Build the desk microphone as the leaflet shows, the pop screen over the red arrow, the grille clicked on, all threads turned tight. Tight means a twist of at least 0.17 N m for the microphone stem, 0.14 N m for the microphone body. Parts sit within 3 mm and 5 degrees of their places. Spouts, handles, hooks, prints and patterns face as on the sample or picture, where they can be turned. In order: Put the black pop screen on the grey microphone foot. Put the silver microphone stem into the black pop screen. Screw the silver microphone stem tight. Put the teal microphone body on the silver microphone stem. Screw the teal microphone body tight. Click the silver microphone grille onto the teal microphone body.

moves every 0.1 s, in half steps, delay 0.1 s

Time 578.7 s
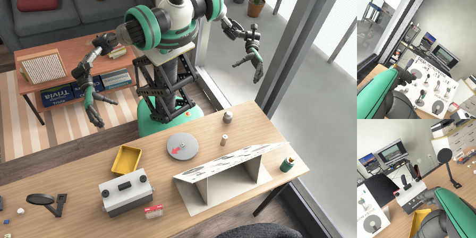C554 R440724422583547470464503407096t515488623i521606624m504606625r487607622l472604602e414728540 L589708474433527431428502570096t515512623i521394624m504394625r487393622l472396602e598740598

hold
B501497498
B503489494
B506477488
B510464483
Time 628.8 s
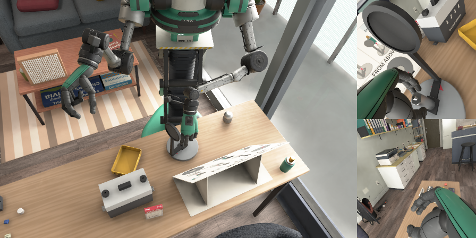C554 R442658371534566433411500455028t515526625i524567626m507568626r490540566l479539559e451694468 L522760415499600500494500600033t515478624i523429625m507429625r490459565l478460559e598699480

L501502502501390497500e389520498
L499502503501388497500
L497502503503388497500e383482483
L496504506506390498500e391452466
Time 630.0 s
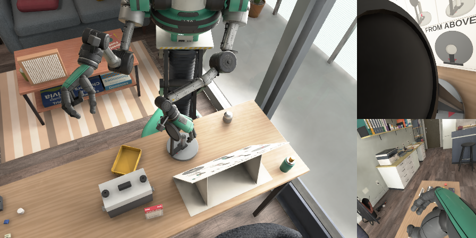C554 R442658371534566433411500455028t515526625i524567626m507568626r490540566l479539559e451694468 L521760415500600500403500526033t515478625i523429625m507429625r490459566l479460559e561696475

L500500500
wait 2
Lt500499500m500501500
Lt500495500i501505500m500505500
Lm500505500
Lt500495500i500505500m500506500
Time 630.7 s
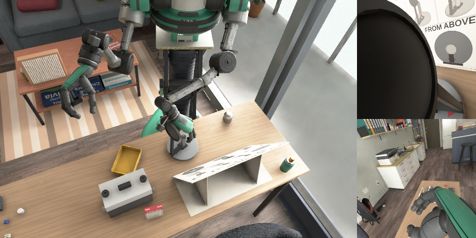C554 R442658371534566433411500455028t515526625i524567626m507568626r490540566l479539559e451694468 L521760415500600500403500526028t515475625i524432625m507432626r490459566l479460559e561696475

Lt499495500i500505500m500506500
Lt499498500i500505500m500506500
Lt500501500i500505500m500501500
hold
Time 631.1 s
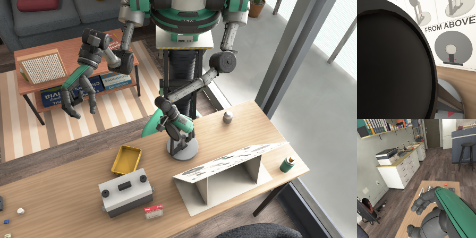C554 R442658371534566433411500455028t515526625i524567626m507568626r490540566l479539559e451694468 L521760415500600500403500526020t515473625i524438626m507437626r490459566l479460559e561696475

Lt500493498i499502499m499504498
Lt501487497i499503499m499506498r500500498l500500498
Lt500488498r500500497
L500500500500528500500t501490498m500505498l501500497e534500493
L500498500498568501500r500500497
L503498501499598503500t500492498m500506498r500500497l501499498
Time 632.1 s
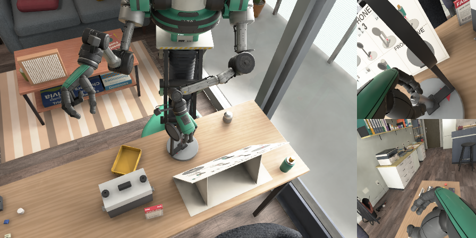C554 R442658371534566433411500455028t515526625i524567626m507568626r490540566l479539559e451694468 L521760415500600500450500587018t516471625i524439625m506438626r490460560l479460554e584696474

L502498499498610501500t498487496m500506497l500499498
L502498499500612500500l500499498
L502500499501612502500t498488497r500499499e558442487
L502498499501600502500
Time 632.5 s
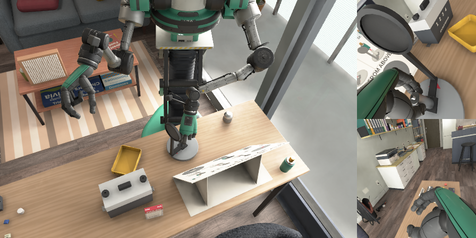C554 R442658371534566433411500455028t515526625i524567626m507568626r490540566l479539559e451694468 L521760415501600500526500597017t516470624i524438625m506438626r490459557l478459552e602688474

L502498499501582502500
L500500500501570502500t498489497i499506498r499499499
L502500499501564502500
L501500497501562502500
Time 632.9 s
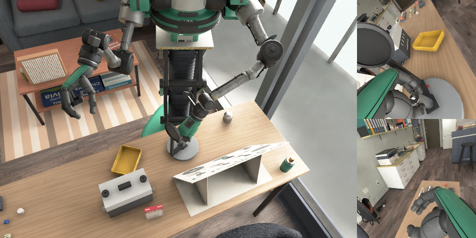C554 R442658371534566433411500455028t515526625i524567626m507568626r490540566l479539559e451694468 L521760415501600500577499564017t515470624i524438625m506437626r490458556l478459551e606677469

L501500497501560502500
L501498497501558502500
L500498496501566502500e470548510
L500498496500584500500
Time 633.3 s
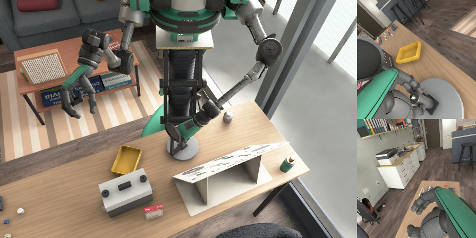C554 R442658371534566433411500455028t515526625i524567626m507568626r490540566l479539559e451694468 L522760415501600500596500527018t515470624i524438625m506437626r490457556l478459551e603676467

L499498498499598503500
L498500496499602503500
L497500497501594502500
L497498499500558500500
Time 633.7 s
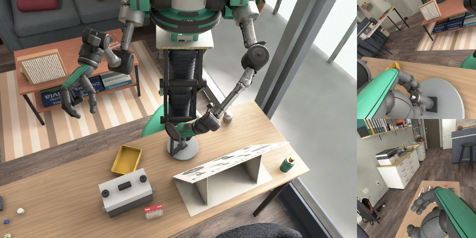C554 R442658371534566433411500455028t515526625i524567626m507568626r490540566l479539559e451694468 L522760415500600499594500465017t516470624i524438625m506438626r490457556l478459551e588682466

L497498499502522499500t497489497
hold
hold
L497498499500500500500
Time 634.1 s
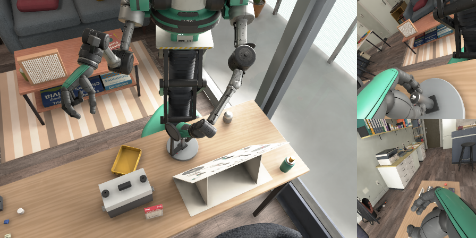C554 R442658371534566433411500455028t515526625i524567626m507568626r490540566l479539559e451694468 L522760415500600500581500442018t516470624i524438625m506438625r490457556l478459551e577682464

hold
Lt497492498i499504499m500505498
L497498499500496500500t499498500i500501500m500501500
L497498497500484500500t500501500i500499500m500499500
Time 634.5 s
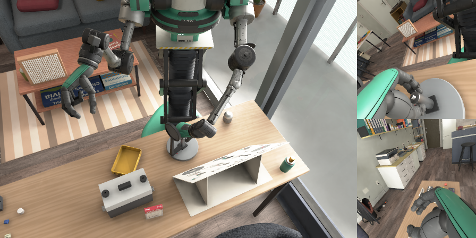C554 R442658371534566433411500455028t515526625i524567626m507568626r490540566l479539559e451694468 L521760415500600500581500442018t516471624i524438625m506438626r490457556l478459551e577682464

L498500496499450498500t500501500i500499500m500498500e572504507
L499500498501416497500t500501500i500498500m500498500
L503498503502402499500t500502500i500498500m500497500
L503498503500402500500t500506500i500494500m500493500r500501502l500501501e594484520
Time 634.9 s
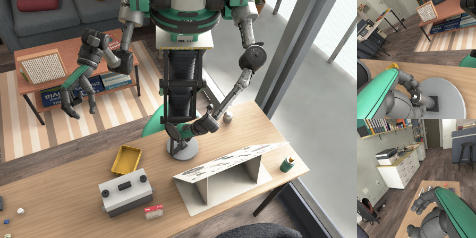C554 R442658371534566433411500455028t515526625i524567626m507568626r490540566l479539559e451694468 L521760414501600500598499478023t515473625i524435625m506436626r490457556l478459551e589682466

L501498502500412500500t500505500r500500504l500501503
L499498503500424500500t500502500r500501504
L499500503500434500500r500502507l501501505e529480503
L498500501500436500500
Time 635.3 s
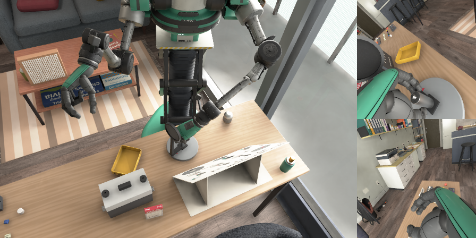C554 R442658371534566433411500455028t515526625i524567626m507568626r490540566l479539559e451694468 L522760415501600500593499536033t515478625i524430625m506429626r490458560l478460554e604678468

L500498500501434502500r500501504l500500503
L500498500501432502500r500500502l500500502
L502498499500428500500
L501498497499414498500
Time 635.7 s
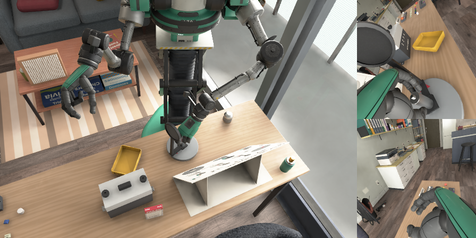C554 R442658371534566433411500455028t515526625i524567626m507568626r490540566l479539559e451694468 L521760415500600501568499573033t515477625i524430625m506429626r490460566l478460558e607679471

L500498496497398499500l501500501
L501500497497390499500e443556514
L500500500499388498500
L500500500501388497500
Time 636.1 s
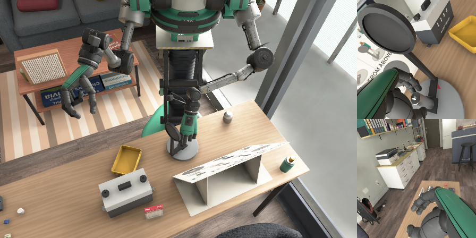C554 R442658371534566433411500455028t515526625i524567626m507568626r490540566l479539559e451694468 L521760415499600500506500600033t515477625i524430625m506429626r490460566l479460559e601691475

L498502501502388499500e399534500
L499502503501388497500
L499500503503390497500
L498502505504390498500e384486491
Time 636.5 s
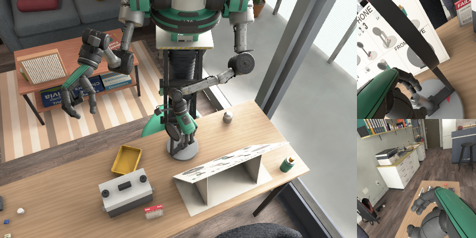C554 R442658371534566433411500455028t515526625i524567626m507568626r490540566l479539559e451694468 L521760415499600499434500575033t515477625i524430625m506429626r490460566l479460559e582698475

L498502505504398498500e396458477
L499498503501432497500
L501498502501472497500
hold
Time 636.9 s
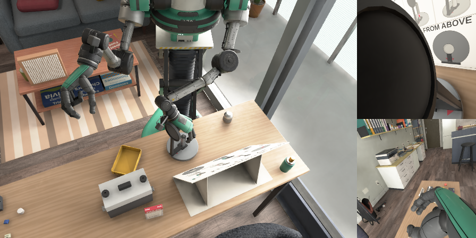C554 R442658371534566433411500455028t515526625i524567626m507568626r490540566l479539559e451694468 L521760415500600499403500526033t515477625i524430625m506429626r490460566l479460559e563693473

hold
hold
hold
Lt500493500i500506500m500506500
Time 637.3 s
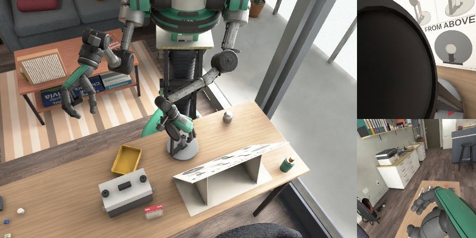C554 R442658371534566433411500455028t515526625i524567626m507568626r490540566l479539559e451694468 L521760415500600500403500526033t515477625i524430625m506429626r490460566l479460559e562693473

hold
Lt499493500i500506500m500506500
Lt499494500i499506500m500506500
Lt500500499i499506500m500506500
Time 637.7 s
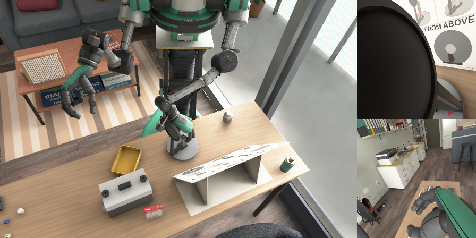C554 R442658371534566433411500455028t515526625i524567626m507568626r490540566l479539559e451694468 L521760415500600500403500526020t515471625i524436626m506436626r490460566l479460559e562693473

Lt500496498i499502499m500502498
Lt501490497i499503498m500503497r500500498l500500499
Lt501485496i499504498m500504497r500500497l500500497
L500498500500522500500i499505498m500505498e528494489
L502498499500564500500i499506498r500500497l501500498
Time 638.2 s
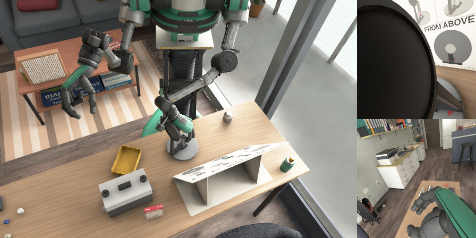C554 R442658371534566433411500455028t515526625i524567626m507568626r490540566l479539559e451694468 L521760415500600500404500527018t515469624i524436625m506436625r490460564l479460557e562693473

L502496499498596501500t501488497m500506498r500500497l501499498
L503496501499610503500l501499498e614486488
L502496499499612503500r500500497l500500498
L502496499500612500500l500500498
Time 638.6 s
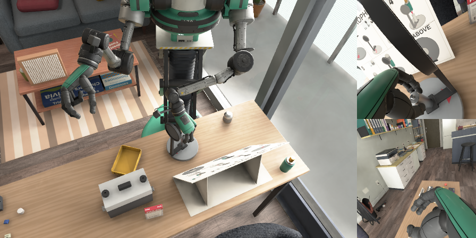C554 R442658371534566433411500455028t515526625i524567626m507568626r490540566l479539559e451694468 L521760415500600500440500580018t516470624i524437625m506437625r490460561l479460555e579692470

L502496499498610501500t500488497r500499497l500500498e597462495
L502496499498612501500
L502498499499612503500t499488497r500499498l500499498e575448498
L502498499501612502500
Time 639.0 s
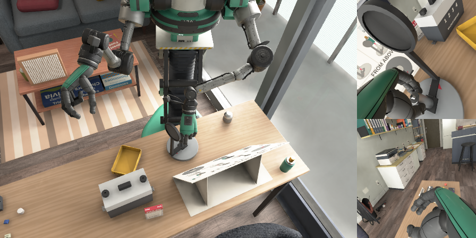C554 R442658371534566433411500455028t515526625i524567626m507568626r490540566l479539559e451694468 L521761415501600500514500599018t516469625i524437625m506437625r490459558l479460552e598685470

L502498499501600502500
L500498500499576503500r500499499
L500498500499558503500e495448476
L498500501501552502500
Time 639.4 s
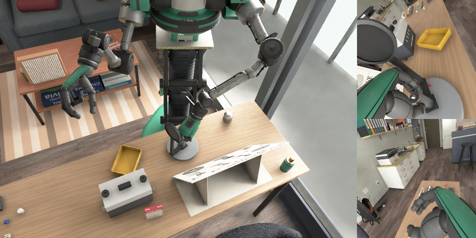C554 R442658371534566433411500455028t515526625i524567626m507568626r490540566l479539559e451694468 L522760415500600500569500572018t515469625i524436625m506436625r490459556l478459551e606675468

L498500501500550500500r499498499
L500500500500548500500
L499498498500546500500e498520505
L499498498501544502500
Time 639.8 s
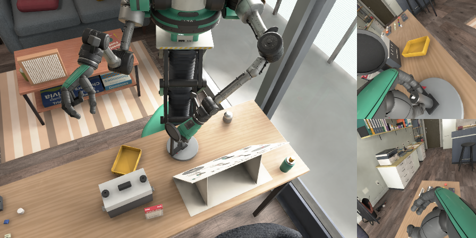C554 R442658371534566433411500455028t515526625i524567626m507568626r490540566l479539559e451694468 L522760415501600500589499545018t515469625i524437625m506436625r490457556l478459551e602665463

L499498498501544502500e505564524
L499498498499550503500e491564521
L499498498498572501500e464562512
L499498498498592501500
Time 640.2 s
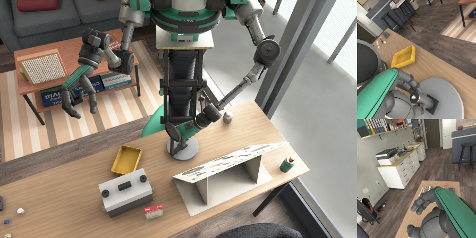C554 R442658371534566433411500455028t515526625i524567626m507568626r490540566l479539559e451694468 L522760415500600500599500513018t516470625i524437625m506437625r490457556l478459551e602676467

L499498498501602502500
L497500497501600502500t498488496
L497498499501570502500
L498498501500532500500
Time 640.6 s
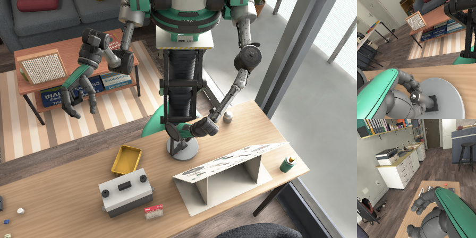C554 R442658371534566433411500455028t515526625i524567626m507568626r490540566l479539559e451694468 L522760414500600500585500448018t516470625i524437625m506437625r490457556l478459551e583682464

hold
hold
L497498499499498498500t498490497i500504499m500504499
L496498500499488498500t499496499i500502500m500502500
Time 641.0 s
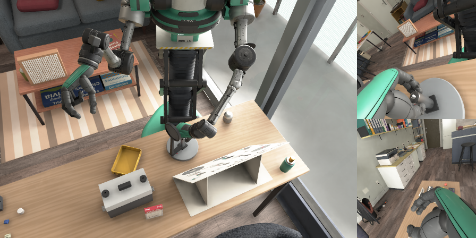C554 R442658371534566433411500455028t515526625i524567626m507568626r490540566l479539559e451694468 L522760414500600500582501442018t516470624i524437625m506437625r490457556l478459551e577681464

L497498499499454498500t500501500i500499500m500499500
L499498498499420498500t500501500e607500515
L503498501500402500500t500501500i499498500m500497500
L503498501500402500500t500501500i500498500m500497500
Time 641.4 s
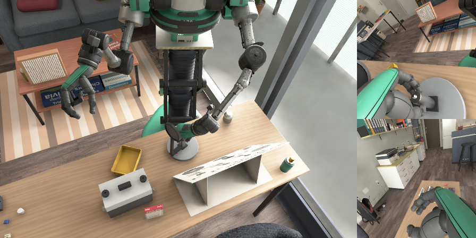C554 R442658371534566433411500455028t515526625i524567626m507568626r490540566l479539559e451694468 L521760414501600500597499476022t515472625i524435625m506436625r490457556l478459551e588682465

L502500504500410500500t501504500i500495500m500495500r500500501e568472509
L499500503500424500500t500505500i500495500m500495500r500501502l501502503
L499500503500432500500m500496500r500502506l501502505e529478503
L499500503501434502500r500501504l500501504e524514516
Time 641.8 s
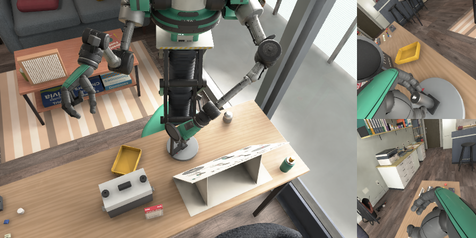C554 R442658371534566433411500455028t515526625i524567626m507568626r490540566l479539559e451694468 L522760414501600500594499535031t516476625i524430625m506431625r490458557l479460553e603677468

L500498500501430502500r501503504l500500502e519538527
L504498498500428500500t499500500r500502504l500500502
L503496497499422498500
L501498497499408498500r500500502
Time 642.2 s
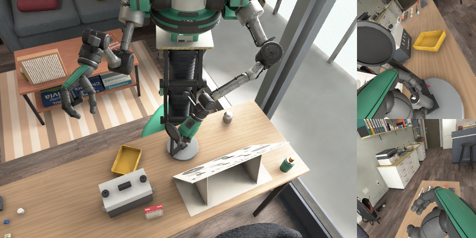C554 R442658371534566433411500455028t515526625i524567626m507568626r490540566l479539559e451694468 L522760415500600501567500574033t515477625i524429625m506429625r490461563l478461556e607682472

L501500497499394498500r500499502l500500502
L501500497499388498500e438552512
L500500500499388498500
L500500500499390498500l501500501e409534498
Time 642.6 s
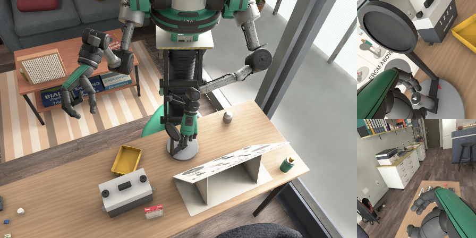C554 R442658371534566433411500455028t515526625i524567626m507568626r490540566l479539559e451694468 L522760415499600500501500600033t515477625i524429625m506429625r490460566l478461559e600693476

L501502502501390497500e398522494
L499500503501388497500
L499500503503388497500e383504498
L498504505506390498500e386478486
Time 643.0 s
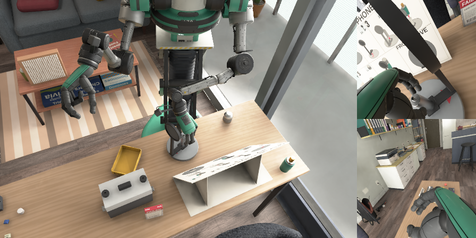C554 R442658371534566433411500455028t515526625i524567626m507568626r490540566l479539559e451694468 L521760415499600499431500573033t515477625i524429625m506429625r490460566l479461559e581699476

L498502505504404498500e402458477
L499498503501442497500
L501498502501478497500
hold
